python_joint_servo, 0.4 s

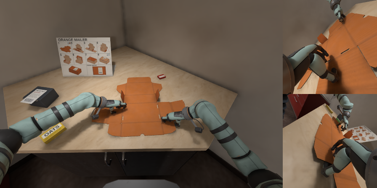R joints 20 35 -17 106 96 -88 -16, 419 -154 2, 4 13 -99, 29 95 13, 30, tips 12 10 91, 13 68 91, 6 36 63. L joints 45 51 -53 89 109 -44 -31, 505 127 9, 11 -24 -96, -38 89 -27, 30, tips 13 -10 91, 13 -68 91, 5 -37 63. Torso joints 319. Base. Head 0 41. Camera 101 0 543, 72 0 -70, 0 -100 0
right.servo_j([0.354, 0.610, -0.305, 1.848, 1.671, -1.539, -0.277])
right.gripper.move(0.030)
right.move_thumb(0.012, 0.010, 0.091)
right.move_index(0.013, 0.068, 0.091)
right.move_middle(0.006, 0.036, 0.063)
left.servo_j([0.791, 0.882, -0.917, 1.557, 1.899, -0.774, -0.547])
left.gripper.move(0.030)
left.move_thumb(0.013, -0.010, 0.091)
left.move_index(0.013, -0.068, 0.091)
left.move_middle(0.005, -0.037, 0.063)
torso.move(0.319)
base.move(0.000, 0.000, 0.000)
head.move(0.000, 0.717)

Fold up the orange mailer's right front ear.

right.servo_j([0.370, 0.622, -0.308, 1.867, 1.684, -1.546, -0.243])
right.gripper.move(0.031)
right.move_thumb(0.013, 0.009, 0.091)
left.servo_j([0.775, 0.866, -0.907, 1.538, 1.917, -0.770, -0.586])
left.gripper.move(0.031)
left.move_thumb(0.013, -0.009, 0.091)
